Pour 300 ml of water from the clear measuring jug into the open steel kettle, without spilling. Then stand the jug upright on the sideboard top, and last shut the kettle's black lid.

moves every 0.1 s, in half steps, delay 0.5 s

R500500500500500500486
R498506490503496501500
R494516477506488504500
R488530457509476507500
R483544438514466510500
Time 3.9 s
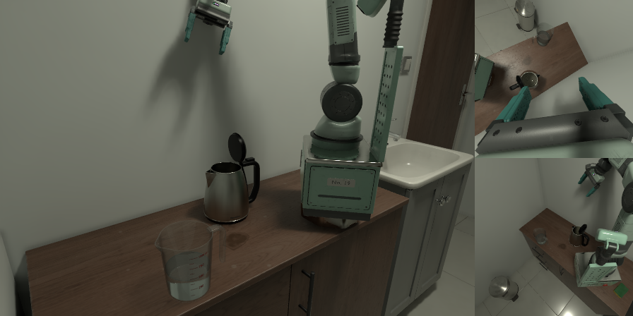C520 R477499486479588458409467476094e569446495

R482554423517458513500
R484564416520452514500
R488568415520450514500
R490572414520448514500
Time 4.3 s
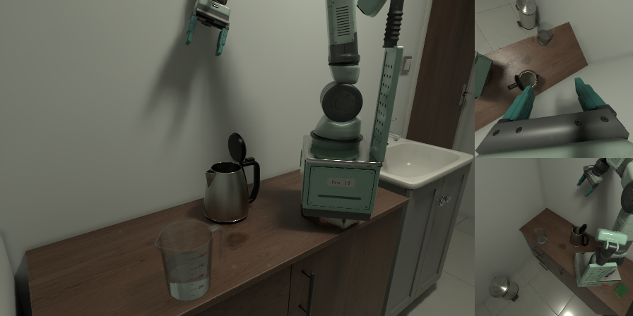C520 R476502482480589459412466467080e568446495

R494574419520448514500
R499576423519448512500
R506580425519448510500
R510582428519448510500
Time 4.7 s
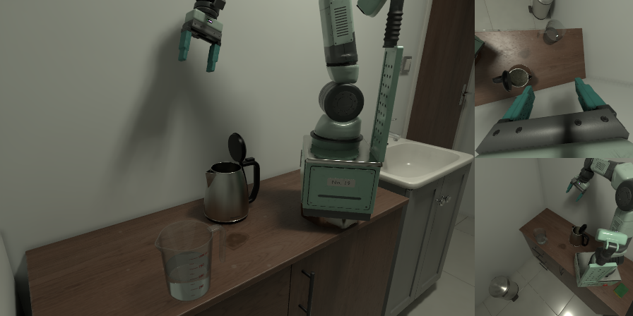C520 R472515465485593466432465436080e561448493

R516582432519448510500
R521586430520446508500
R525586429517446506500
R527588430517446505500
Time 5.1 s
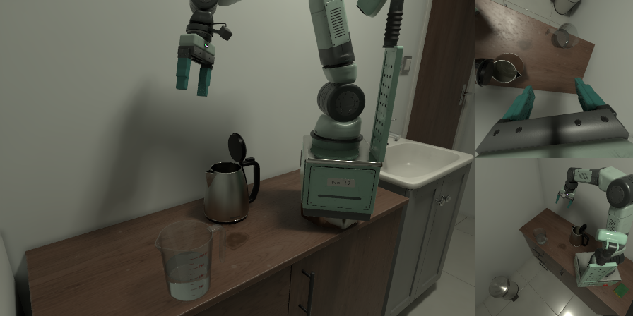C520 R472531448488596474464471411080e553450489

R532586431515446505500
R536588429515446505500
R535582434514450503500
R535578438513452501500
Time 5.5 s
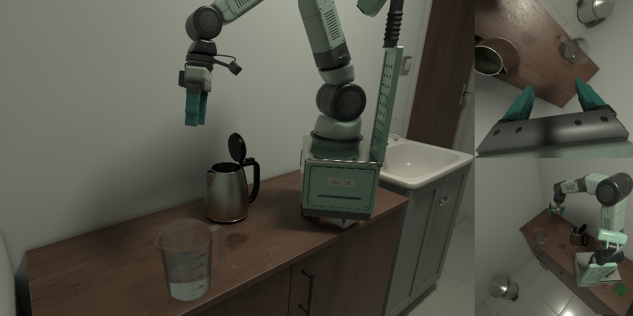C520 R476548434491598483502483401080e543454482

R530564448510460503500
R524546461507470502500
R515526477504482500500
R505510492
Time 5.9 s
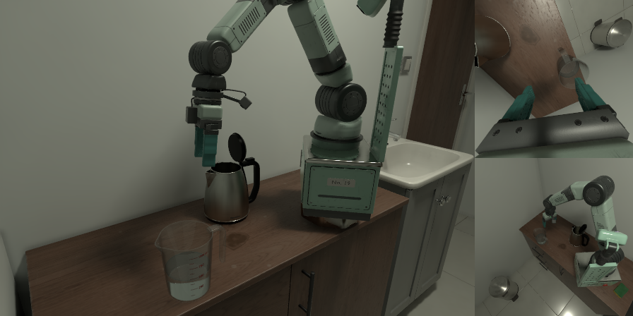C520 R483566420493599491540494408080e534461472

hold
hold
R501518502500502500478
R503540501
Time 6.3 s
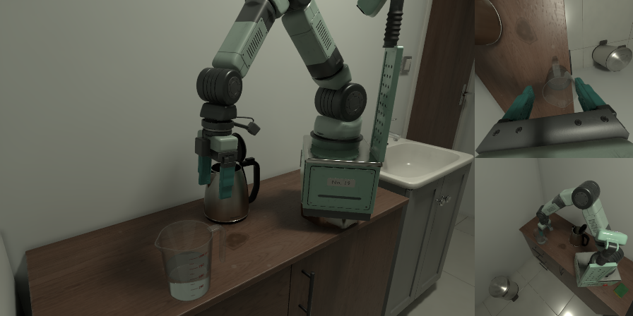C520 R488577411494600495560500420080e530466464

R505564502
R505576502500502500500
R503584501
R501584497
R497582497498502501500
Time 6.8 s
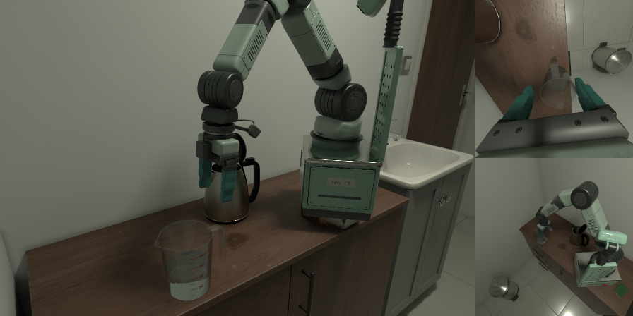C520 R488580411494600496560500420074e529468462

R494574496
R493564494
R492556495
R488542490
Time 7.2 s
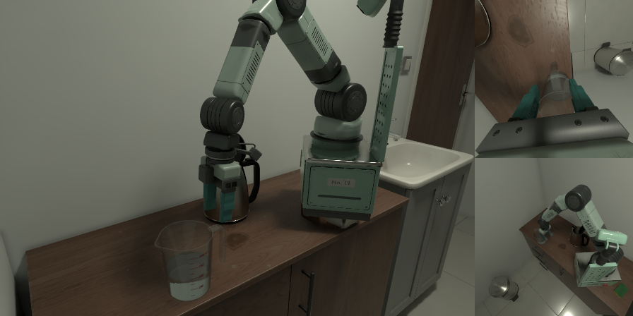C520 R489596411494600496559500419058e523476455

R486530490
R488514492
hold
hold
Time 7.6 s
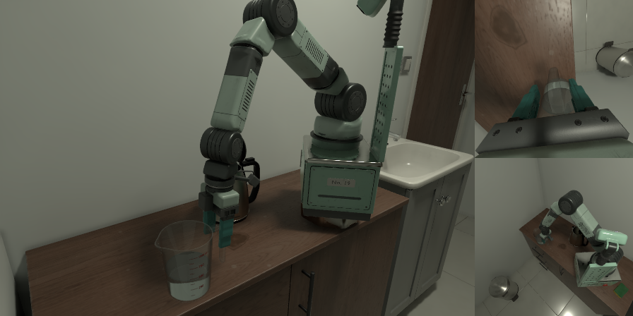C520 R488611410494600495558500419058e518485450

R501500502500500500460
R500500500500500500460
R500500500500500500460
R500500500500500500460
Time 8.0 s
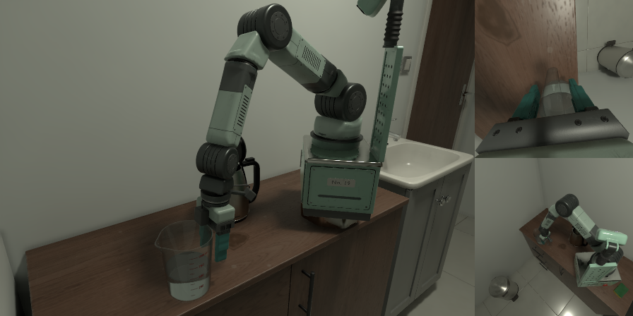C520 R485616409493600495558500419058e516489448

R500500500500500500462
hold
hold
hold
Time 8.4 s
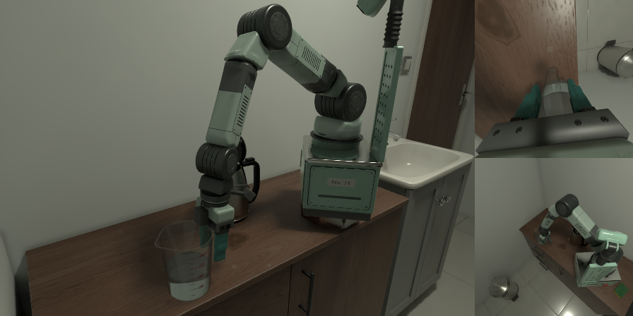C520 R486616409493600495558500419038e516489448

R501484497500506500500
R502468495500512500500
R503448490500518500500
R505436492498524501500
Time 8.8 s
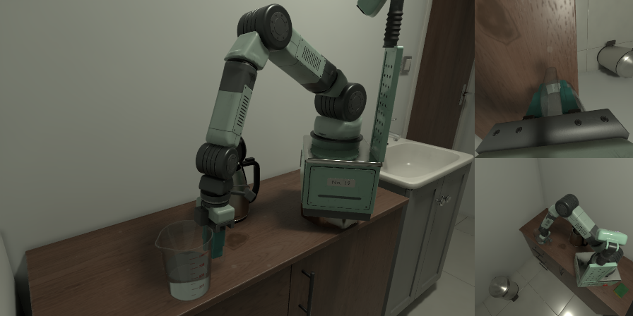C520 R486616409493600495558500419026e516489448

R504434494498530501500
R506444498500534500500
R503456501501536497500
R501464504499536496500
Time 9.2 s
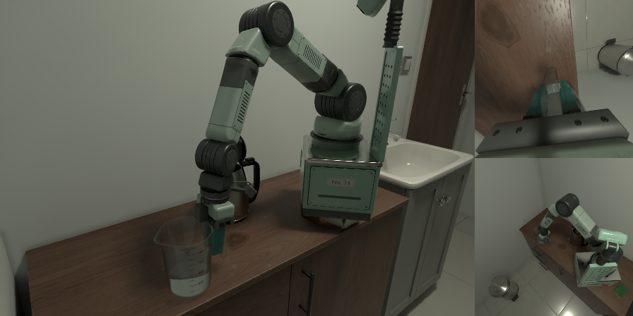C520 R486611408495600497552500415026e518486448

R501466508499536496500
R505464513500538496500
R506458515500536496500
R506450517499534496500
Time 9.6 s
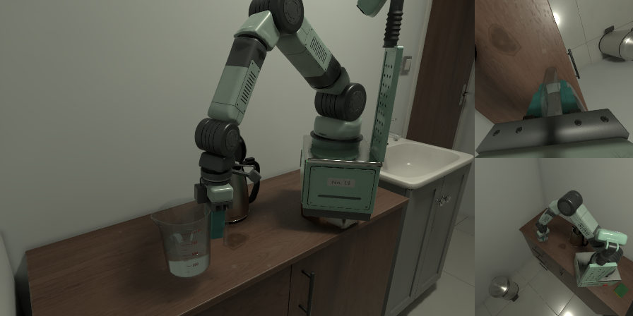C520 R488600408496600499530500405026e524479450

R510440522498534494500
R512430526499536492500
R514420527499536492500
R515418529497534492500
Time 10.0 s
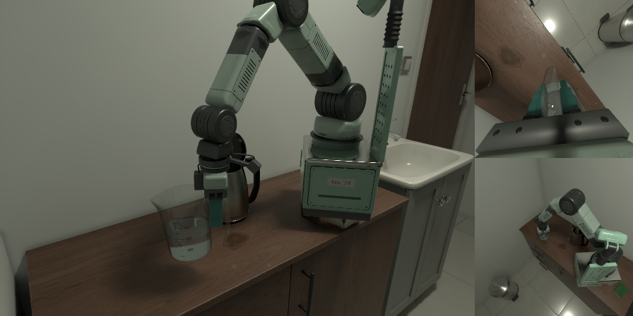C520 R488592410501600500504500400026e526475452

R511424530495534493500
R506436528495534493500
R503452525493534494500
R500464523492534495500
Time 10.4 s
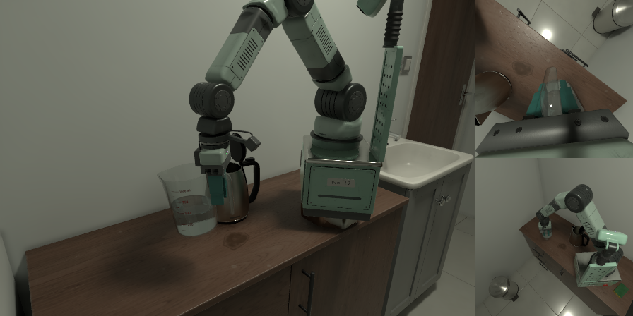C520 R491579415507600498478499402026e532467459

R496474523492536495500
R492480520492536496500
R491486521492536496500
R490488519490534497500
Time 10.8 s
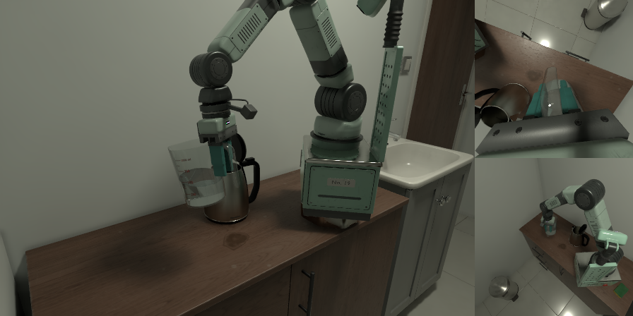C520 R493566420513599491454498411026e538460467

R488492519490534497500
R487494517490534497500
R488500519492534495500
R485502518492534495500
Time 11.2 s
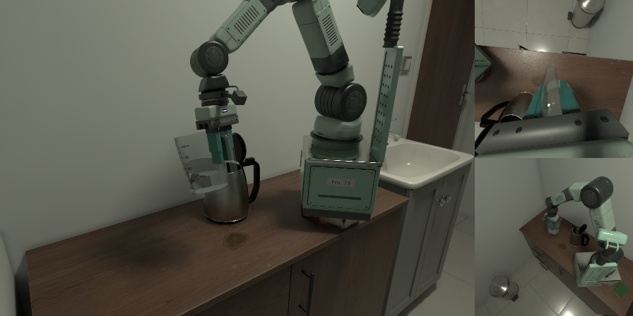C520 R492562425513597481433495426026e540458472

R485504518490534497500
R484504519490534497500
R485506518490536497500
R483506517490536495500
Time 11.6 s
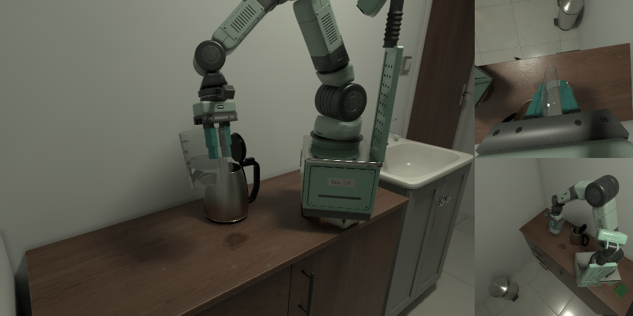C520 R490562428511595470416492446026e540456476

R484508519490534495500
R482510520490534495500
R483510517490534497500
R481510518490534497500
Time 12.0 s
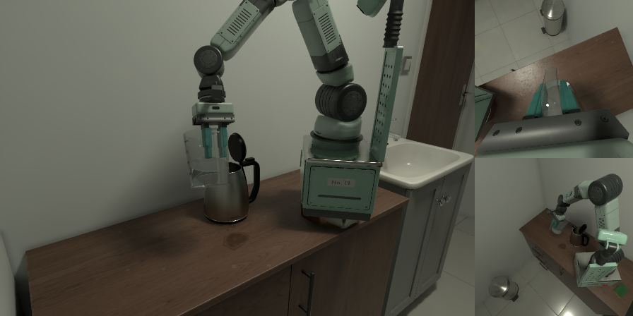C520 R487563432506592460405492469026e540456480

R482510520490534495500
R484510519490532495500
R485508516492530496500
R488506513494524496500
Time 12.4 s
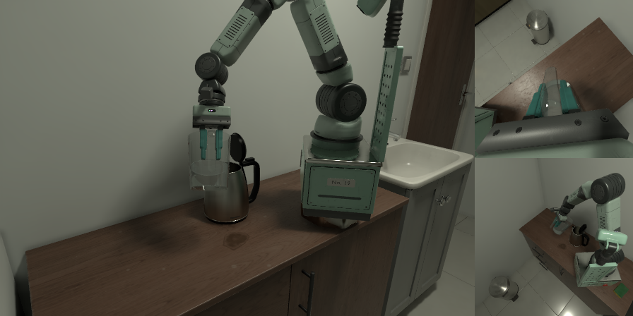C520 R483566435497588452400494494026e538456483

R491504510495516498500
R495502508497512497500
R500500504499506498500
hold
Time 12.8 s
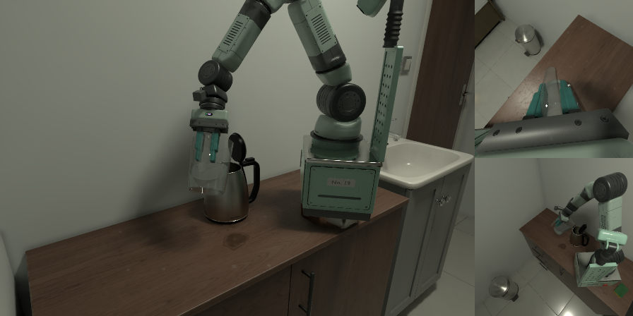C520 R479568439488584447402497518026e536457486

hold
hold
hold
hold
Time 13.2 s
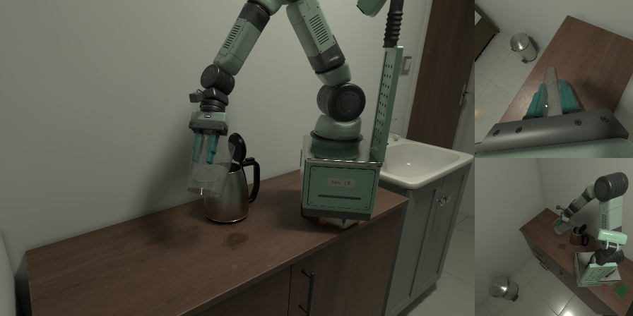C520 R478569440485582445404500527026e535457488

hold
hold
hold
hold
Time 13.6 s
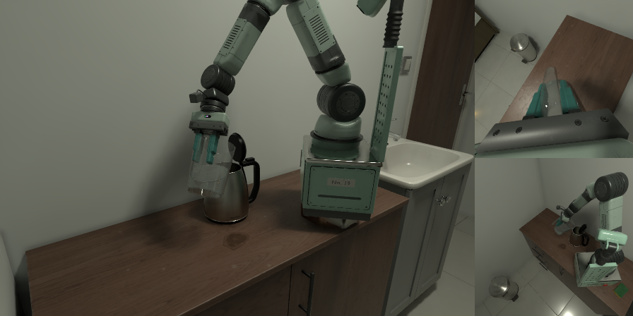C520 R478569440484582445404500527026e535457488

hold
hold
R503492508490500502500
R504484516481500505500
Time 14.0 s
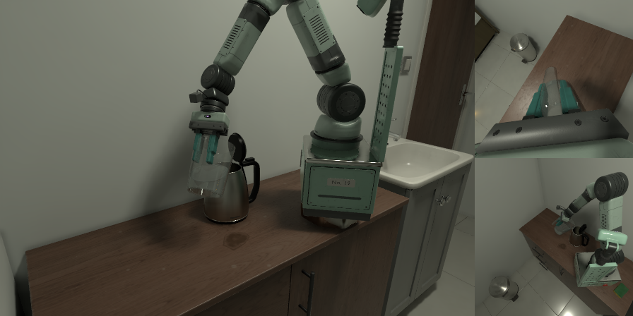C520 R478569440484582445404500527026e535457488

R506480523475500507500
R509480524475500507500
R508480521472500506500
R504480518474500505500
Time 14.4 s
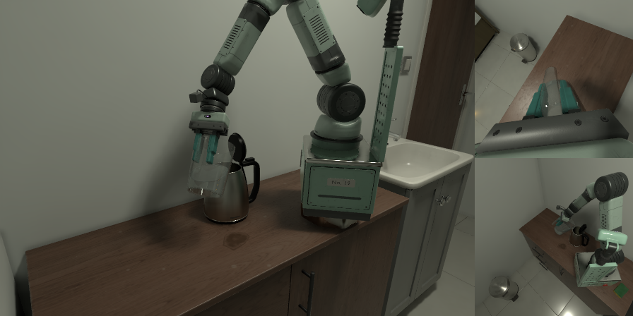C520 R478569441484581443404500527026e535457489

R503486514481500505500
R501490508489500504500e495504521
R502492506494500502500
R502492506496500501500
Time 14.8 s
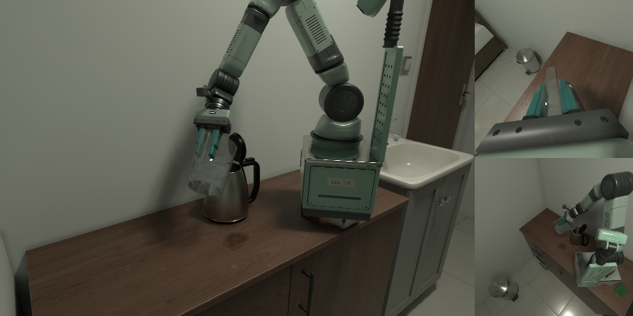C520 R479565445480567429404500527026e535458497

R502492506494500502500
R502494506494500500500
R501494504494500500500
R501494504494500502500
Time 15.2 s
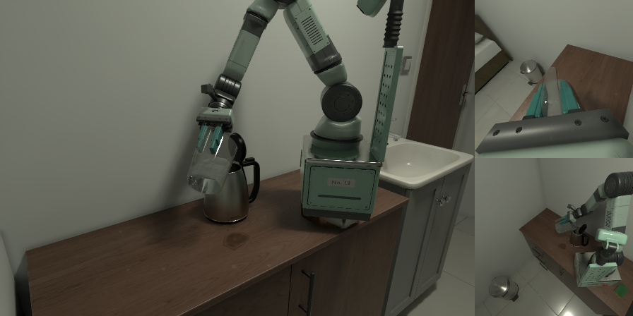C520 R479563447478559422404500527026e533459501

R502492506494500502500
R502492506494500502500
R502494506494500502500
R501494504494500500500
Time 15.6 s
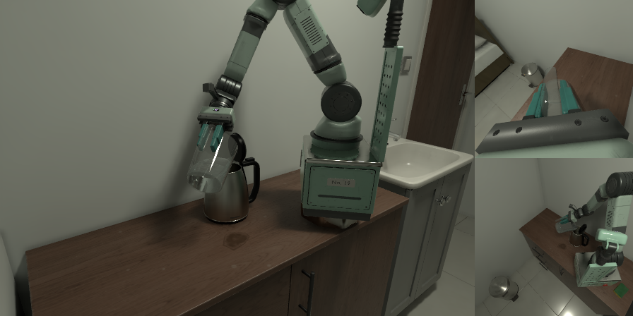C520 R480562448478555420404500527026e533459503

R501494504494500500500
R502494506494500502500
R502494506494500502500
R502494506494500502500
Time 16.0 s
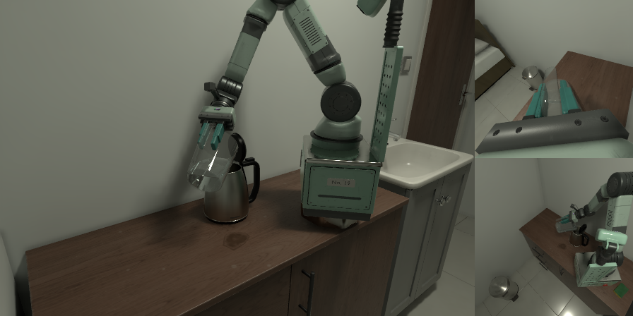C520 R480561449476551417404500527026e533459504

R501494504494500502500
R501494504
R500494506496500501500
R500494506494500502500
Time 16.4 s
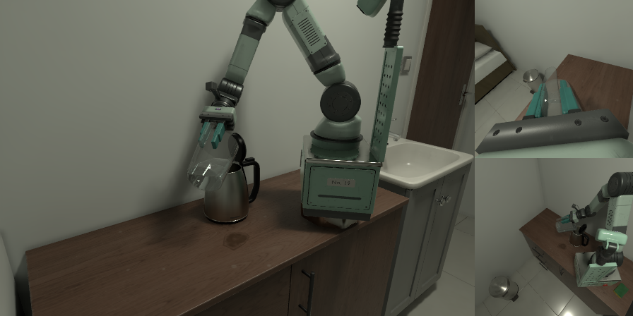C520 R480560450476547415404500527026e532460506

R501494504494500500500
R501494504496500500500
R501494504496500501500
R502496506494500502500
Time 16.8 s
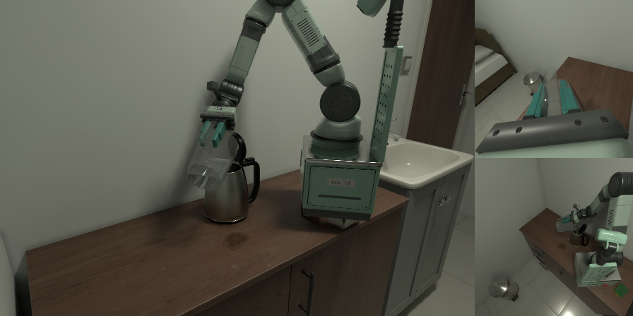C520 R481559451475544414404500527026e532460507

R501496504494500502500
R501496504496500501500
R501494504496500501500
R501494504496500501500
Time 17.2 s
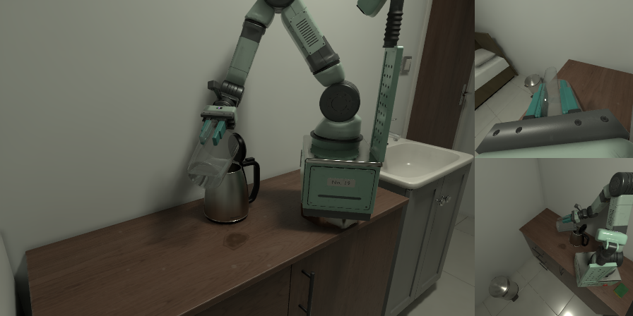C520 R481558452475541412404500527026e531461508

hold
R501498502
hold
hold
